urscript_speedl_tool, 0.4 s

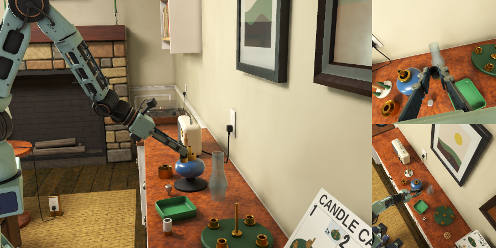R -29 353 1101, 79 59 15, 19 -1 -98, 23. Camera 542, -1 24 97, 100 3 0

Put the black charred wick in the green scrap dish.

speedl(in_tool([-0.168, 0.145, 0.018, -0.49, -0.02, 0.36]), a=5)
rq_move(233)
